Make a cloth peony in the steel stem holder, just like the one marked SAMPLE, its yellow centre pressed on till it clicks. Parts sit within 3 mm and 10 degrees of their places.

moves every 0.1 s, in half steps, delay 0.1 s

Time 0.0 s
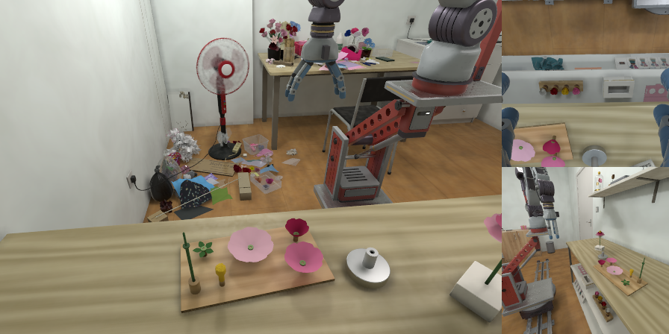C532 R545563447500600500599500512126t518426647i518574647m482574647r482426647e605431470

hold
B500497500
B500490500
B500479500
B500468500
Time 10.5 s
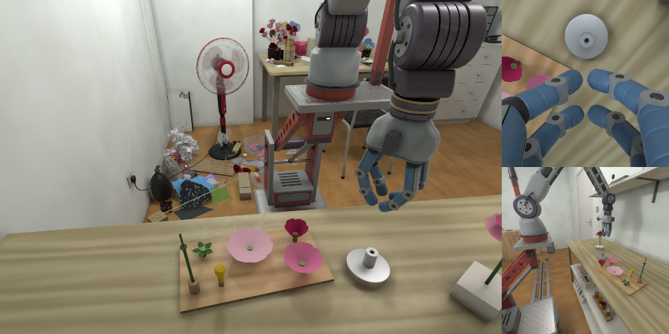C532 R558575346500600500569500427003t518490647i518510647m482509647r482491647e560442409

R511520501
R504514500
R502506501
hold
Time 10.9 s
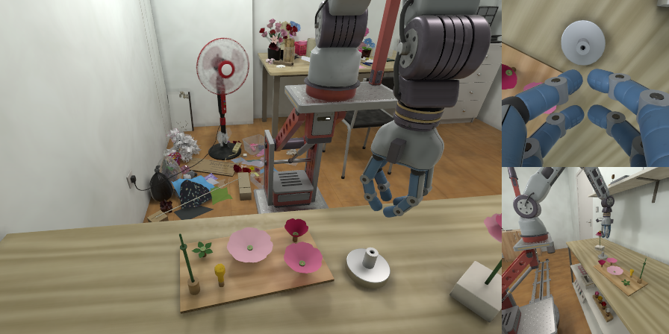C532 R560578346500600500569500427003t518490647i518510647m482509647r482491647e561443407

hold
hold
R483492498t500497500i500503500m500503500r500497500
R462486496t500493500i500506500m500507500r500493500
R432488492t500491500i500509500m500510500r500490500
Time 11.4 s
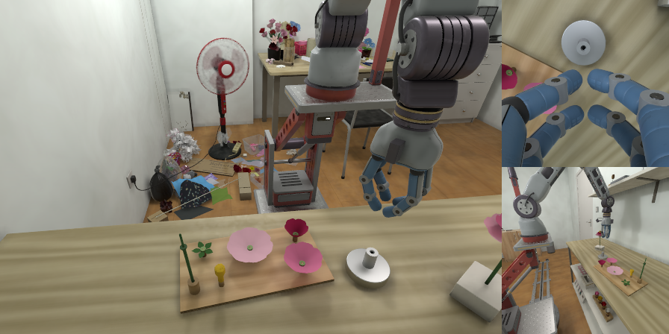C532 R558577346500600500569500427007t518489647i518511647m482511647r482489647e559443407

R406496490t500491500i500509500m500509500r500490500
R389500488m500506500
R387500487r500497500
R387500487
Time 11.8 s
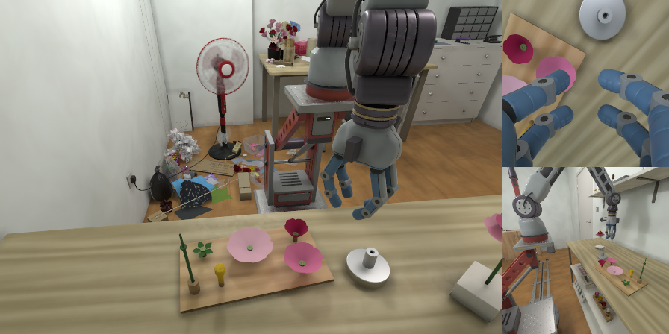C532 R538576343500600500569500427026t518479647i518520647m482520647r482479647e548445406

R387500489
R387500489
R389500488
R389500488
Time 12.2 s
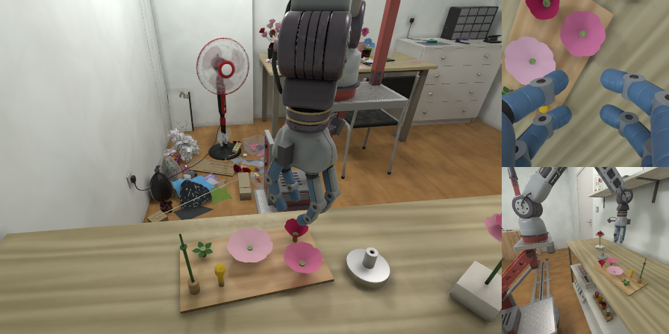C532 R517576341501600500569500427027t518478647i518521647m482521647r482479647e538448406

R387500487
R387500489
R389502488
R389502488
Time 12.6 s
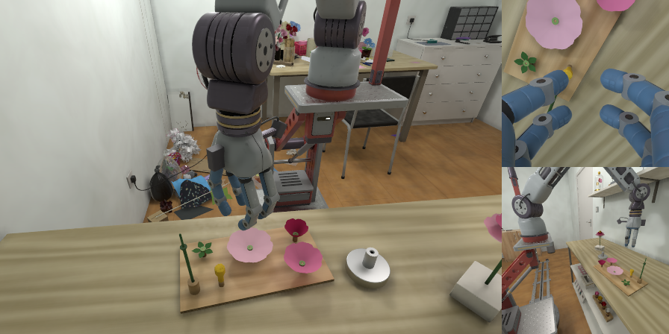C532 R491576338500600500569500427027t518478647i518521647m482521647r482479647e523457404

R394500488
R414500492
R440500494
R469500495
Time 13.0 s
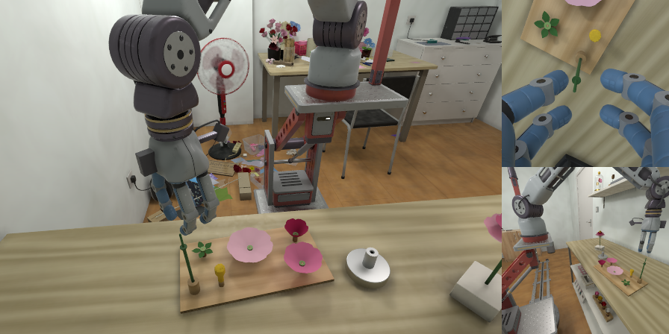C532 R471576336501600501569500427027t518478647i518521647m482521647r482479647e513466403

hold
R500500500
hold
hold
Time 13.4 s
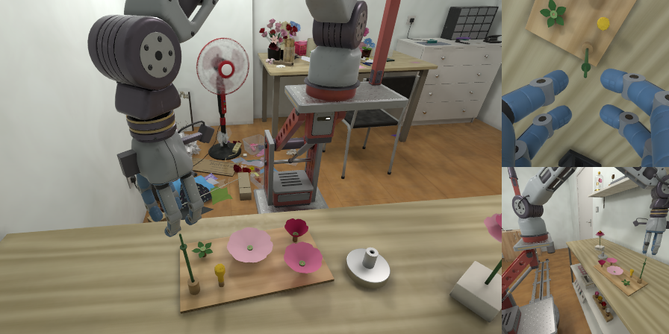C532 R468576335500600500569500427027t518478647i518521647m482521647r482479647e513466403

hold
hold
hold
R503500499
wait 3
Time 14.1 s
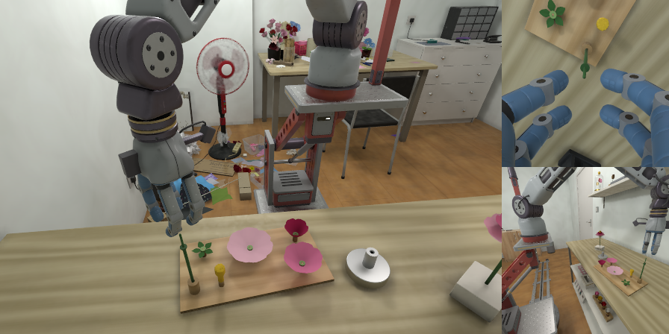C532 R468576335500600500569500427027t518478647i518521647m482521647r482479647e513466403

R492518494
R486538488
R486560488
R490568493
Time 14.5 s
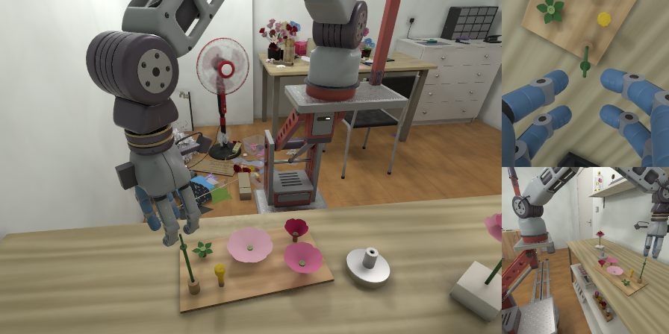C532 R466583333500600501569500427027t518478647i518521647m482521647r482479647e511472401

R495572497
R498564499
R500546500
R500530500
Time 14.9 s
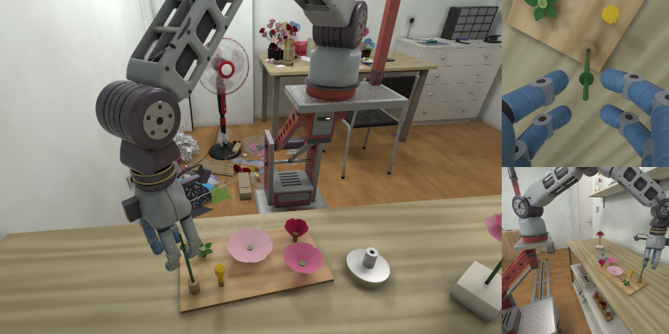C532 R466595333500600501569500427027t518478647i518521647m482521647r482479647e509479398

R500512500
hold
hold
Rt500504500i500496500m500496500r500504500
Rt500506500i500494500m500495500r500505500
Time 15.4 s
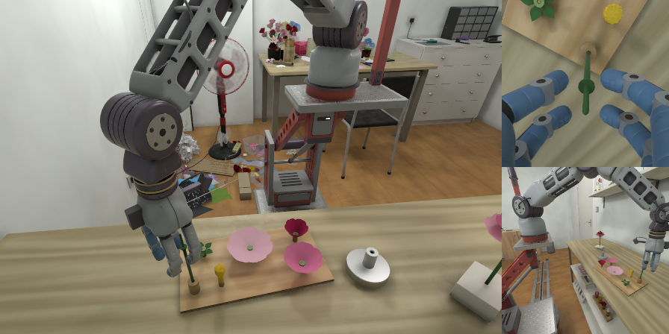C532 R466598333500600500569500427025t518479647i518521647m482520647r482479647e508481397

Rm500495500r500505500
Rt500506500i500494500m500495500r500505500
Rt500505500i500494500m500495500r500505500
Rt500505500i500494500m500495500r500505500
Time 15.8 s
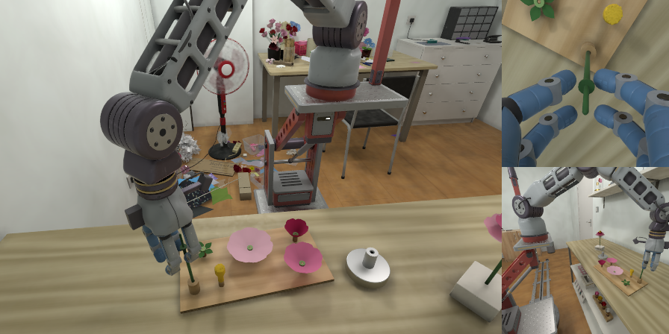C532 R466598333500600500569500427012t518486647i518514647m482515647r482485647e508481397

Rt500502499i500497499m500497499r500503499
Rt500503499i500496498m500496498r500504498
Rt500501500i500499500m500499500r500501500
Rt500502499i500497499m500497499r500503499
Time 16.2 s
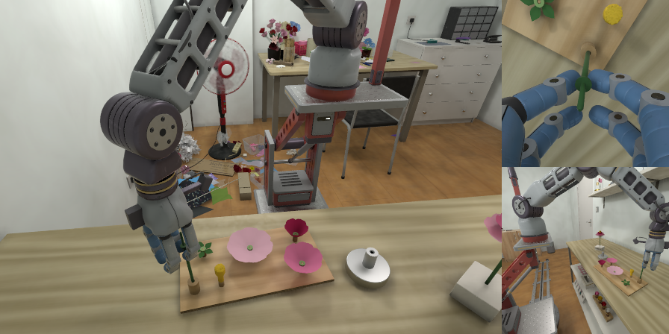C532 R466598333500600500569500427004t518490646i518510646m482510646r482490646e508481397

Rr500502500
hold
Ri500497499m500499500
R500496500
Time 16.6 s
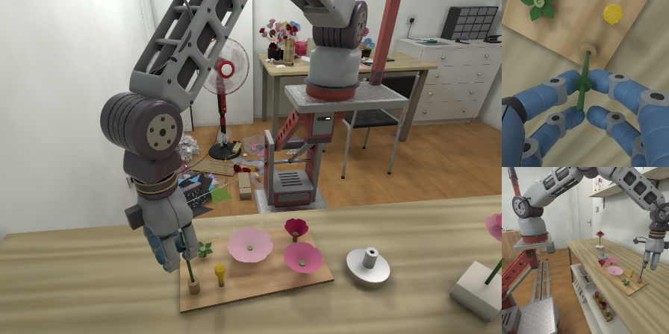C532 R466598333500600500569500427003t518490646i518509646m482508645r482492646e508481397

R500490500
R500486500
R500484500t500502500
R500486500
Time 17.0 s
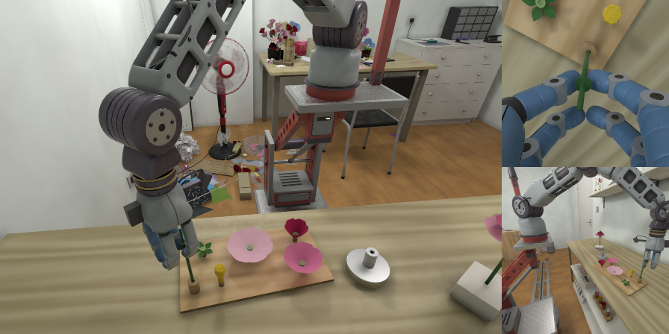C532 R466595333500600500569500427003t518490646i518509646m482508645r482492646e509479398

hold
hold
hold
R500480500
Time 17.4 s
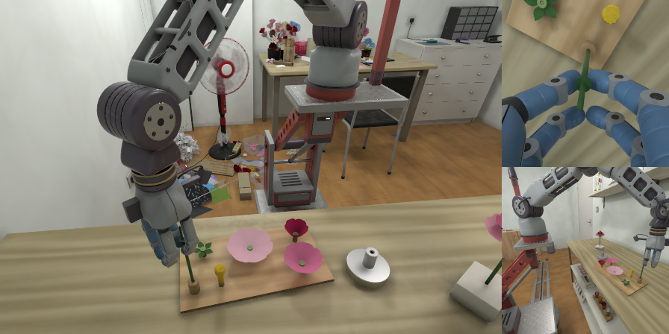C532 R466595333500600500569500427003t518490646i518509646m482508645r482492646e509479398

R501458498
R503436499
R509428500
R533430506
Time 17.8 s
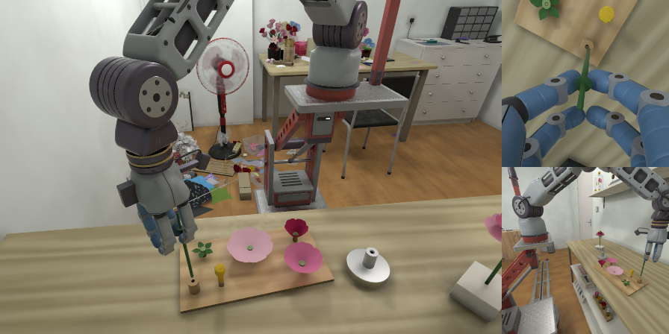C532 R466583333500600500568500427003t518490646i518509646m482508645r482492646e511472401

R563444508
R591468511
R605488514
R613500516
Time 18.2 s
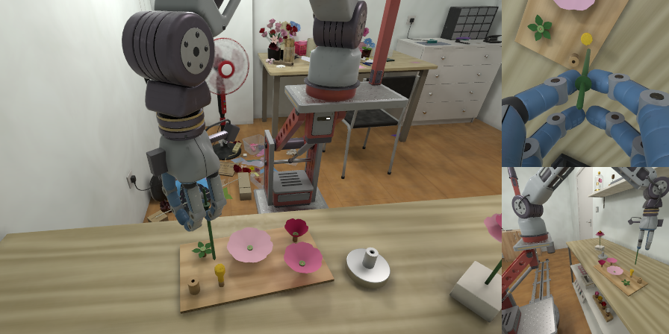C532 R484575335500600500569500427003t518490646i518509646m482508645r482492646e521459404

R613500516
R613498516
R612498515
R613498516
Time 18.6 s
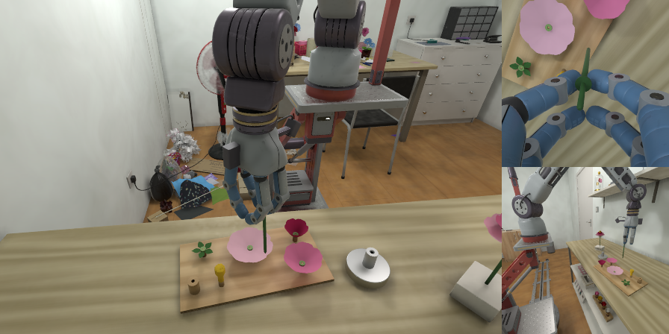C532 R507575339499600500569500427003t518490646i518509646m482508645r482492646e534451405

R613500516
R613500516
R612500515
R612498515
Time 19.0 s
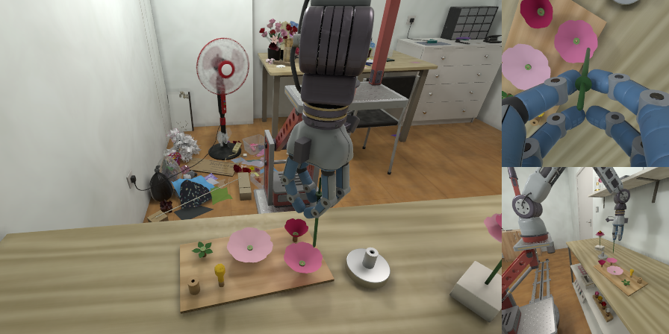C532 R531575342499600500569500427003t518490646i518509646m482508645r482492646e546445407

R612498515
R601498514
R586500513
R561504509
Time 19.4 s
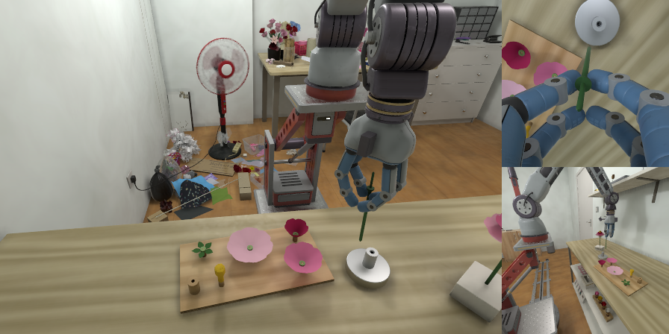C532 R550575345499600500569500427003t518490646i518509646m482508645r482492646e555442408

R540510505
R521518502
R511522501
R504514500
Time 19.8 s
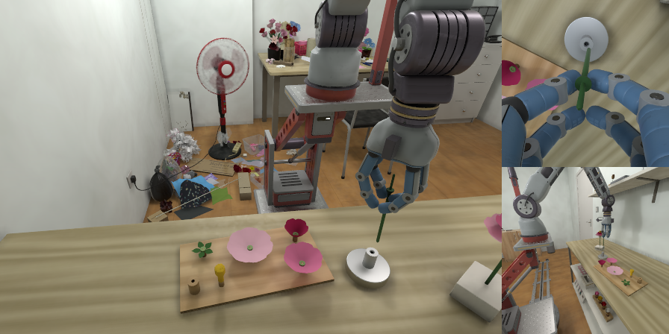C532 R558578346500600500569500427003t518490646i518509646m482508645r482492646e560443407

R502506501
hold
hold
hold
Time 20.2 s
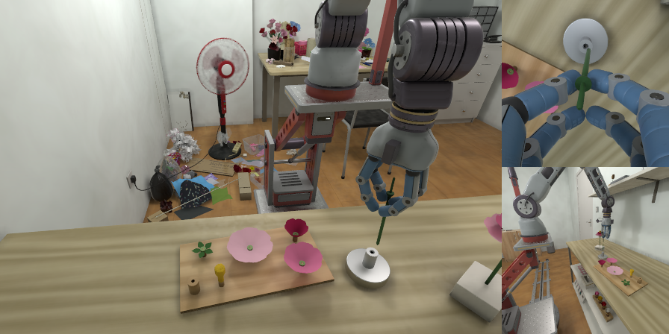C532 R559579346500600500569500427003t518490646i518509646m482508645r482492646e560444407

R499514497504500502500
R498528495507500504500
R500530496507500504500
R500522500
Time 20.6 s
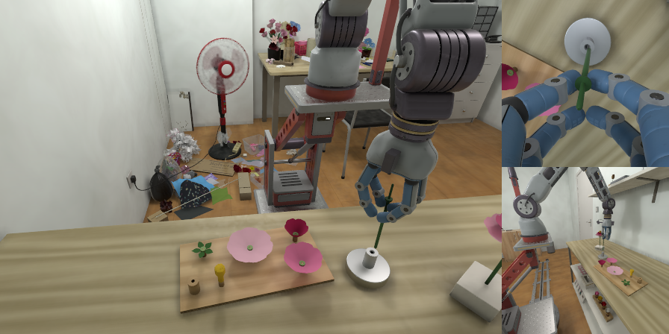C532 R558582346498600504569504427003t518490646i518509646m482508645r482492646e561446404

R500518500
R500518500
R500522500
R500526500
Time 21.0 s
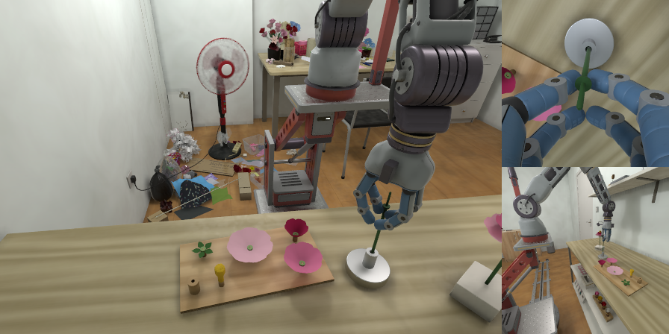C532 R558587346498600504569504427003t518490646i518509646m482508645r482492646e561450400

R500532500
R500534500
R500530500
R500522500
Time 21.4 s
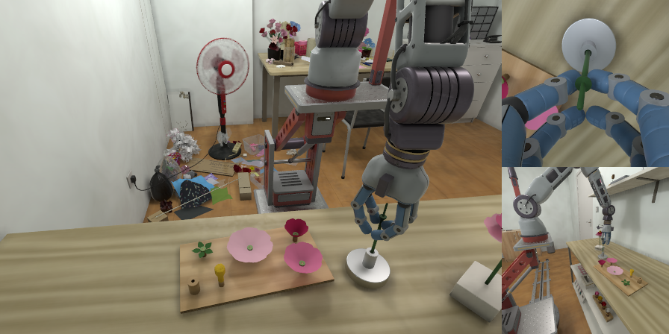C532 R558594346498600504569504427003t518490646i518509646m482508645r482492646e561454397

R500514500
hold
hold
Ri500498500
Rt500493503i500507503m500509504r500491503
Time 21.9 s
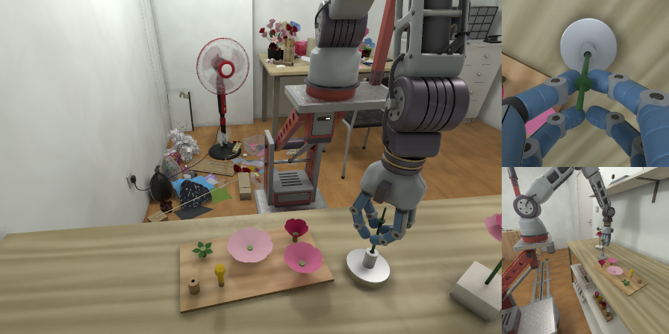C532 R558595346498600504569504427002t518490646i518509646m482508645r482492646e561455396

Rt500476506i500524505m500530507r500470507
Rt500453504i500548504m500542505r500452504
Rt500448498i500553499m500552498r500454500
Rt500467496i500537496m500537495r500464495
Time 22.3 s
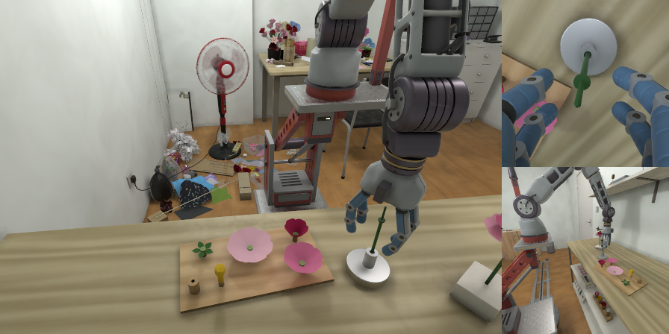C532 R558596346498600504569504427091t518445652i518552652m482550652r482448652e561455396

Rt500482495i500522494m500524494r500478494
Rt500492497r500488496
Rt500494498
Rm500502500
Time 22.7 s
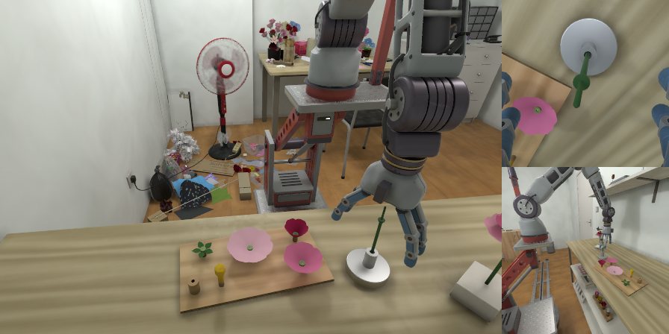C532 R558596346498600504569504427126t518427647i518572647m482573647r482427647e561455396

Ri500501500m500501500
R500496500t500501500
R500482500
R500462500
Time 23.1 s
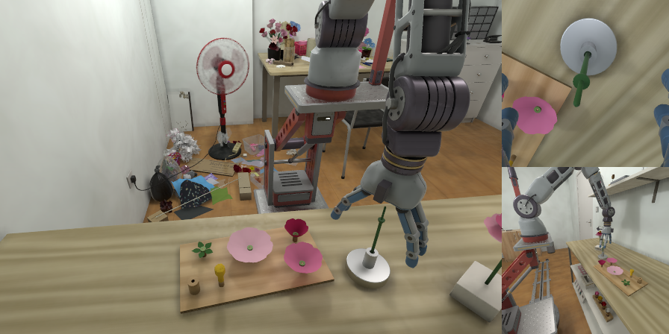C532 R558595346498600504569504427126t518425646i518574646m482574647r482426646e561454396

R498432499
R493414501
R466420505
R432444510t500502500i500498500m500498500r500502500
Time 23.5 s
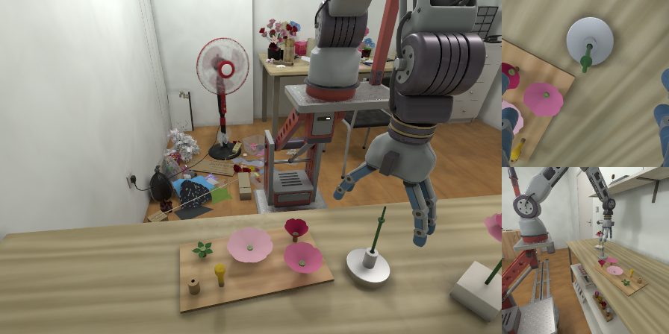C532 R557580346498600504569504427126t518426646i518574647m482574647r482426646e561447403

R408478513500500500500t500506500i500495500m500495500r500506500
R400508516t500509500i500492500m500492500r500509500
R398532515498500499500t500510500i500490500m500490500r500510500
R397542517t500510500i500490500m500490500r500510500
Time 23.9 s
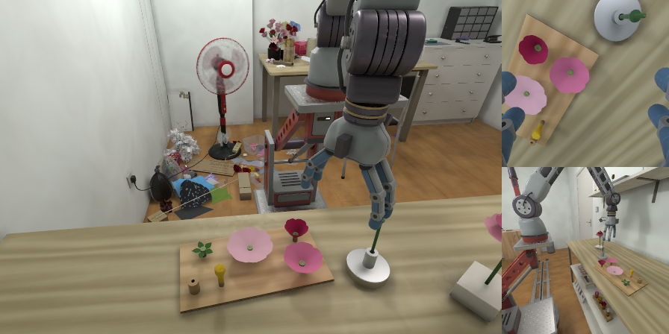C532 R535578349499600503569503427113t518436647i518565647m482565647r482436647e548444407

R400546516t500507500i500490500m500490500r500510500
R400548516t500505500i500490500m500490500r500510500
R401546514497500501500t500505500i500489500m500489500r500511500
R401546517t500506500i500489500m500489500r500511500
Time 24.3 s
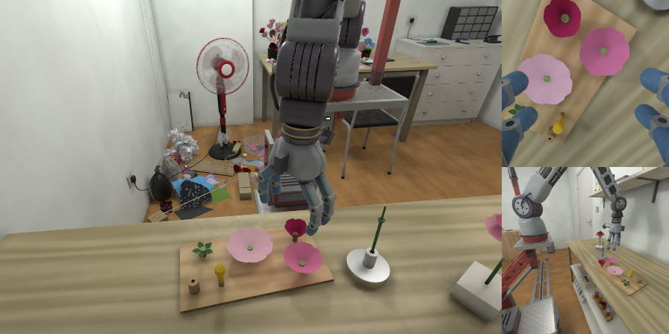C532 R517587352499600503569503427094t518444647i518554647m482554647r482447647e538449405

R402546515t500507500i500489496m500489496r500511495
R401546514498500499500t500508500i500489491m500489491r500511490
R400546516t500508498i500489487m500489487r500511487
R401546517497500501500t500508495i500490488m500490488
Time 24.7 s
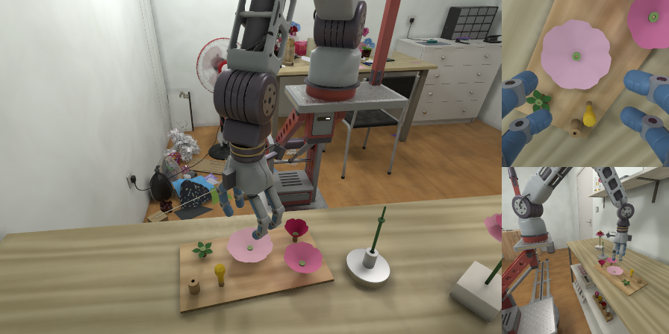C532 R493598355500600501569501427066t518454646i518536638m482536638r482464637e520460404

R404546516t500509491i500496493m500496493r500504493
R407542515t500509489i500498497m500498497r500503497
R424534512t500509490i500499499
R446524508t500509498i500492497m500492497r500508497
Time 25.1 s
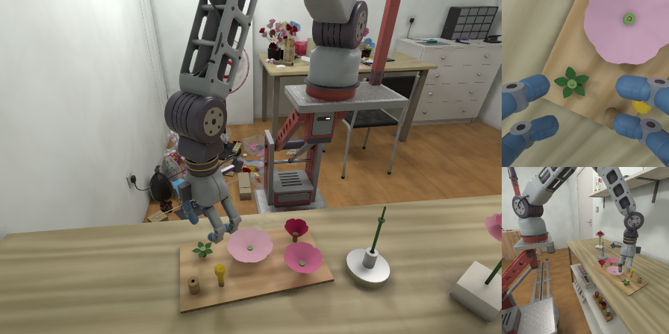C532 R474607358500600501569500427048t518467634i518531631m482531631r482469631e508469404

R473512504t500496503i500499500m500499500r500501500
R491504500498500499500t500498499m500501500
Rt500501495i500501500m500501500r500499500
Ri500502500m500502500r500498500
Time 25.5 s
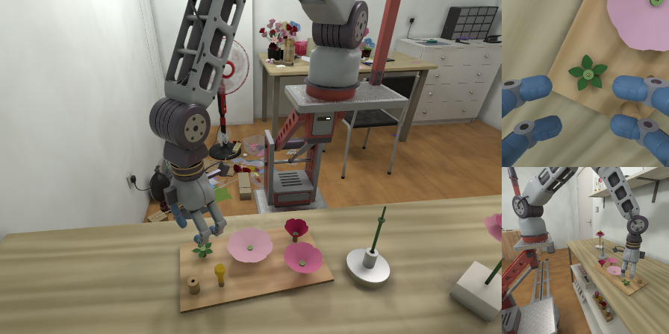C532 R471608358501600500569499427046t518467634i518529631m482529630r482471631e506471405

R502502501t500502498
R502514501
R503528499
R505546498
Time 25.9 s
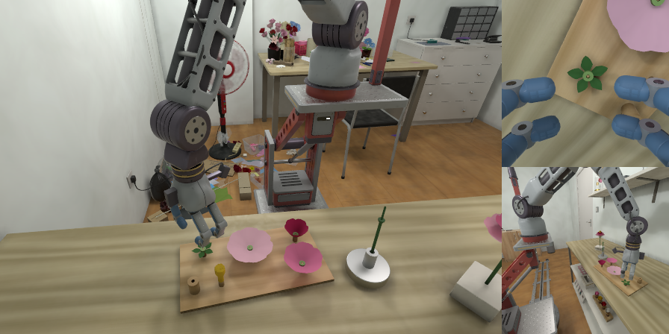C532 R471611358501600500569500427045t518470631i518530630m482530630r482470630e505473404

R505556498
R503554499
R501544498
R500530500
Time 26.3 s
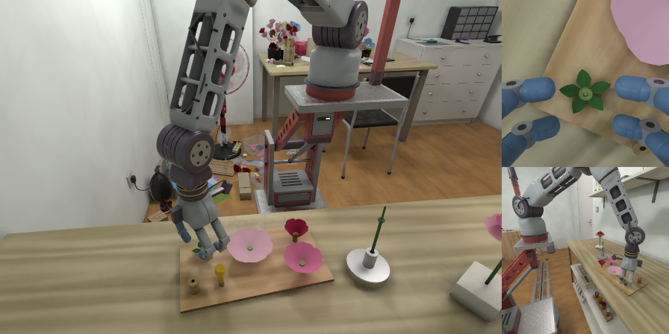C532 R472621358501600500569500427045t518470631i518530630m482530630r482470630e504480401

R500520500
hold
R500504500
R500500500t500503500i500498500m500499500r500502500
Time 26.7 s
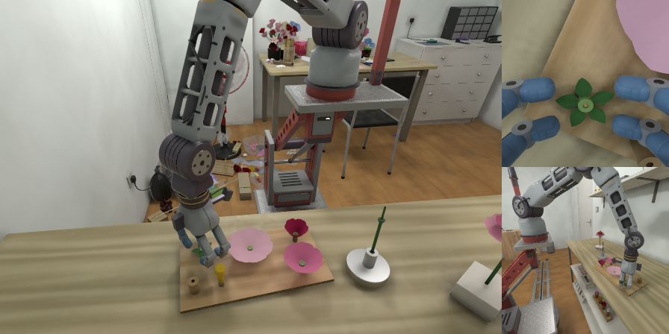C532 R472625358501600500569500427044t518470631i518530630m482530630r482470630e503483400

Rt500506500i500495500m500495500r500505500
hold
Ri500495500m500495500r500505500
Rt500502500i500495500m500495500r500505500
Ri500495500m500495500r500505500
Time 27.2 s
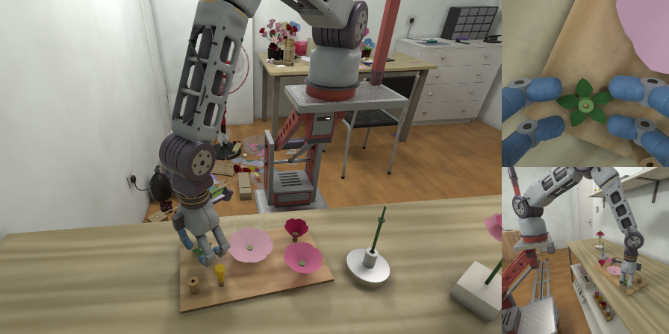C532 R472625358501600500569500427033t518475631i518525630m482525630r482475630e503483400

Rt500498500i500499500m500500501r500500501
Rt500499499i500499499m500499499r500501499
Rt500499499
Rr500502499
hold
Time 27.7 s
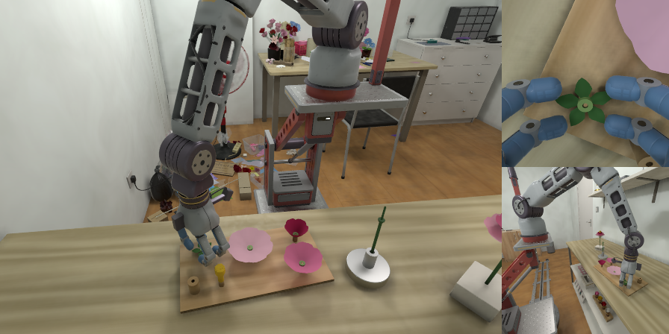C532 R472624358500600500569500427033t518475630i518523630m482524630r482476630e503483400

Rm500499500
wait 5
R500488500
R503474499
R512452499t500502500i500497500m500498500r500503500
